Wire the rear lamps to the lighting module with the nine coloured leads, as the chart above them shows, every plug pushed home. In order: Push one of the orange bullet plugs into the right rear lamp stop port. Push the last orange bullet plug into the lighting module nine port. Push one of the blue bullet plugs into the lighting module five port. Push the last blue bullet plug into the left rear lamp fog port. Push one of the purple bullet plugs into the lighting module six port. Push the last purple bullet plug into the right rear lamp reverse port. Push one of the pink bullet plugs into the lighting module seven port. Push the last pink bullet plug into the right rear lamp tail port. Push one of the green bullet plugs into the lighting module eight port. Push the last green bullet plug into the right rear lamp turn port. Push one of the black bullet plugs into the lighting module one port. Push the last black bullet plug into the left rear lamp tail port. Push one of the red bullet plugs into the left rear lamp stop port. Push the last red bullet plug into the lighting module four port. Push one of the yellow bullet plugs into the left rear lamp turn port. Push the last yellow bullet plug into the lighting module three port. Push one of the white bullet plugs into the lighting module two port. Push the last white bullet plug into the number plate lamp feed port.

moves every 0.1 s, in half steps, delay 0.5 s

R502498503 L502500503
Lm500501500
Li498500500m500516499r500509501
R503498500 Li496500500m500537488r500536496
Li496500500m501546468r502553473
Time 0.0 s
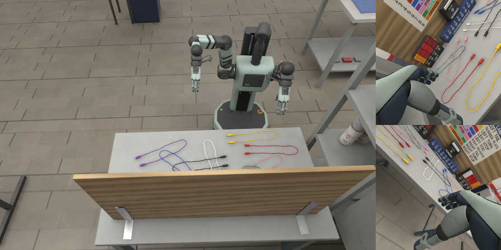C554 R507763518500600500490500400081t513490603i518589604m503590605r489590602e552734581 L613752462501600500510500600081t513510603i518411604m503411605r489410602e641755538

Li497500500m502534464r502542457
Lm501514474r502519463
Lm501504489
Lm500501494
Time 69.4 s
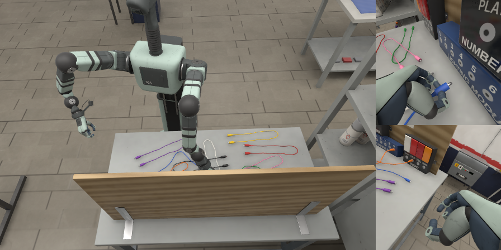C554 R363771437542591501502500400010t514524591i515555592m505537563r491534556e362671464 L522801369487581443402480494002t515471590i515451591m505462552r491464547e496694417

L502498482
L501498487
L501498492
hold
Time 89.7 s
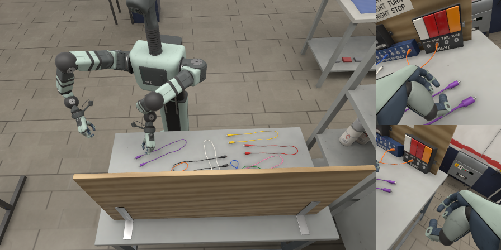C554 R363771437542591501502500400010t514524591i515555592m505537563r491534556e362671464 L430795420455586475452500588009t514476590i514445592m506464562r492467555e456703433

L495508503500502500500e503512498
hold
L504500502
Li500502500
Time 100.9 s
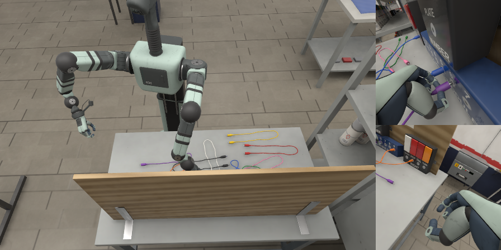C554 R363771437542591501502500400010t514524591i515555592m505537563r491534556e362671464 L512802359494584445400492498001t514470590i515450591m505462553r491464547e497702415

L495490482493498500500
L494492477493498500500
L494494475493500500500
L493494473
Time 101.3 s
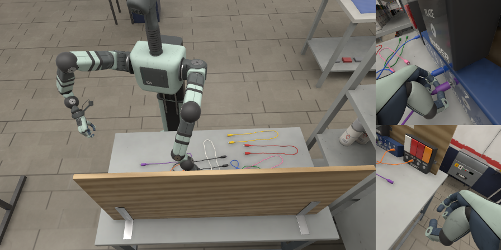C554 R363771437542591501502500400010t514524591i515555592m505537563r491534556e362671464 L512801359494583445400492498001t513470590i515450591m505462553r491464547e496702415

hold
hold
hold
hold
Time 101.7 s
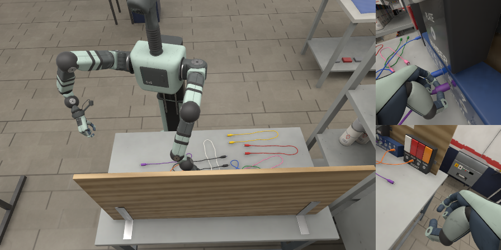C554 R363771438542591501502500400010t514524591i515555592m505537563r491534556e362671464 L512801357496582443400492496001t512469589i515449592m505462553r491464547e496704415

hold
hold
L493492483
hold
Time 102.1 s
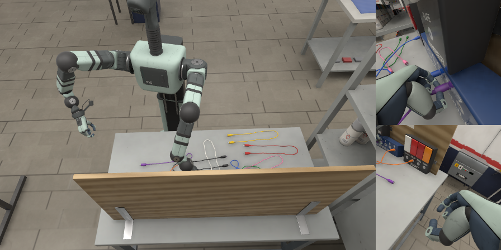C554 R363771437542591501502500400010t514524591i515555592m505537563r491534556e362671464 L512801356496582442400492496001t512469589i515449592m505462553r491464547e495704415

hold
hold
L496494491t505484490i504518488
L498496497t505489494i503514492m500500502r500501502
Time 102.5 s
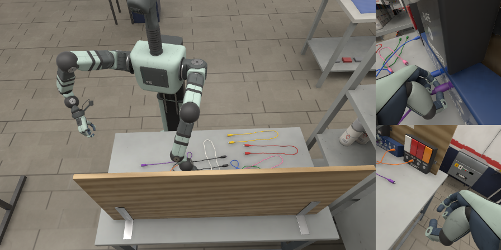C554 R363771437542591501502500400010t514524591i515555592m505537563r491534556e362671464 L512801356496582442400492496001t511469589i515449592m505462553r491464547e495704415

L500496500t504499499i501504497m500501506r500501504
L501494504t502506502i499496500r500503506
L499478516t502507501i500495500m500500505r500502506
L495458535500502500500t501507502i499496500m500500505r500500505
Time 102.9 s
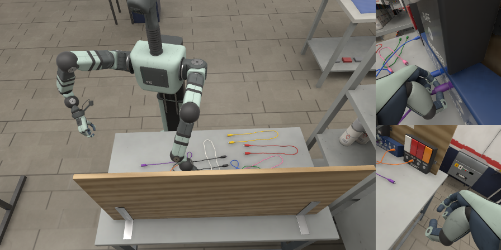C554 R363771437542591501502500400010t514524591i515555592m505537563r491534556e362671464 L512801356496581442400492496001t512469589i515449592m505462553r491464547e496704415

L474444560500518500500t501503500i500498500
L447442578502536499500t500501500
L417460580502554496500i500501500
L395484573502566496500t500499500
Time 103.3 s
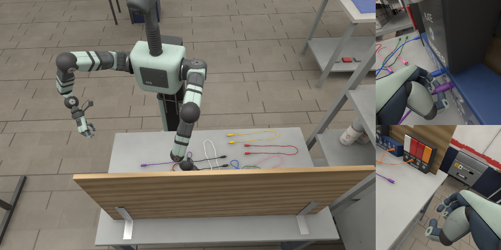C554 R363772437542591501502500400010t514524591i515555592m505537563r491534556e362671464 L512800357495581441400492497005t514473590i515447592m505464558r492467552e496703415

L385502566502572496500
L386506560501574494500
L388506559501576494500
L389506558499578496500
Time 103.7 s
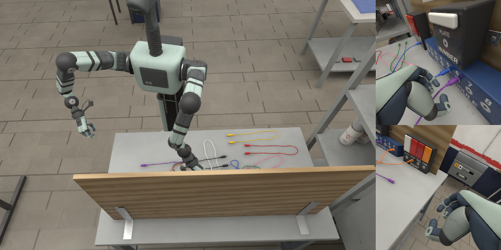C554 R363771437542591501502500400010t514524591i515555592m505537563r491534556e362671465 L501789371483582445402493519011t515477591i514444592m505464562r491466555e495687419

L388506559499578496500
L385508559499576496500
L382508558498572497500
L384512557496568498500
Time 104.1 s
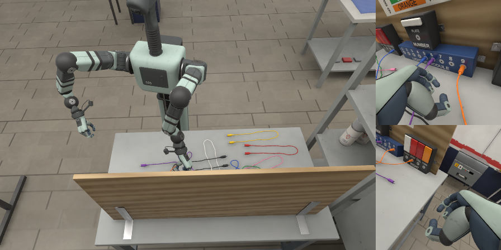C554 R363772437542591501502500400010t514524591i515555592m505537563r491534556e362671464 L477790385461584461425496566009t515476591i514445592m505464563r491466555e485685422

L395526549496554498500e477528499
L415542540499538498500e480550492
L446552523500520500500e496558483
L474550511e506560481
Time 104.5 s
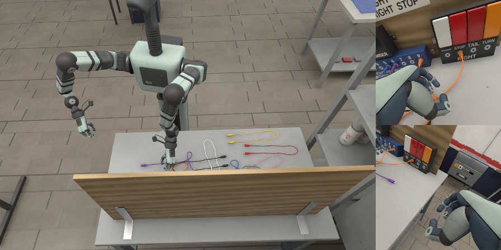C554 R363771437542591501502500400010t514524591i515555592m505537563r491534556e362671464 L455792396450585483464498593009t515476591i514445592m505464563r491466555e480684424

L494532502e511540485
hold
hold
hold
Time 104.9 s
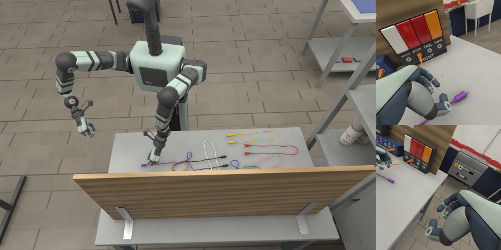C554 R363772437542591501502500400010t514524591i515555592m505537563r491534556e362671464 L434800406449586499499500600009t515476591i514445592m505464563r491466555e474692424

L501500502i500502500
L498502501500498500500
L496506501500496500500t500495498i501506498m500500498r500500499
L494506502500496500500t500498500i500501500m499500500r500501500
